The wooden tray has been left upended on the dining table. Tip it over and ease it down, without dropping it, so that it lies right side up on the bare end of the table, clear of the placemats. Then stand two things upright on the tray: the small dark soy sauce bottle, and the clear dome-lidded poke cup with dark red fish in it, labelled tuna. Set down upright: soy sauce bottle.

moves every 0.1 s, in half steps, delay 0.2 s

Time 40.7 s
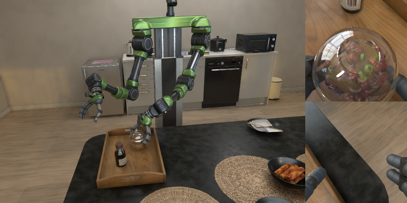C521 R404634524469577444412499547084t500449645i512550647m488550647e452632625 L472666515465575444415500553074t500546646i512453647m488456647e552612611

L528472544i500488499
L538458559
L544434567
L546414573
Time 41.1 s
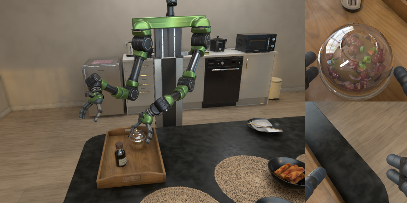C521 R404634524469577444412499547084t500449645i512550647m488550647e452632625 L475664519465575444415500553111t500564646i512436647m488437647e554617615

L547402575
L549402578
L549410574
L544422567
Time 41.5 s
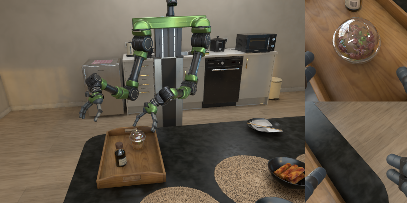C521 R404634524469577444412499547084t500449645i512550647m488550647e452632625 L482651530465574443415500553114t500567646i512435646m488435647e560627626

L536438553
L526456541
L515474523
L507488512
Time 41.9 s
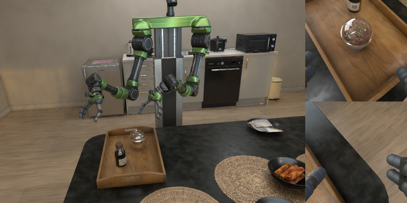C521 R404634524469577444412499547084t500449645i512550647m488550647e452632624 L490637542465574443415500553114t500567646i512435646m488435647e565631632

hold
hold
hold
hold
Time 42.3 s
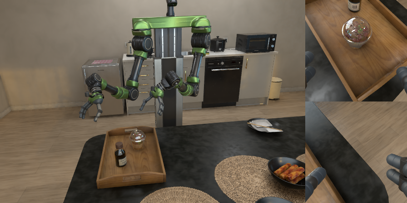C521 R404634524469577444412499547084t500449645i512550647m488550647e452632624 L491634545465575443415500553114t500567646i512435646m488435647e565632633

hold
hold
hold
hold
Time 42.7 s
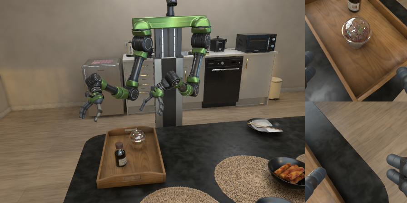C521 R404634524469577444412499547084t500449645i512550647m488550647e452632624 L491634545465575443415500553114t500567646i512435646m488435647e565632633

hold
hold
hold
hold
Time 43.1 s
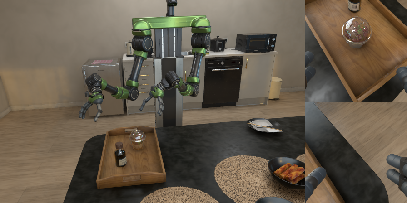C521 R404634524469577444412499547084t500449645i512550647m488550647e452632624 L491634545465575443415500553114t500567646i512435646m488435647e565632633

done
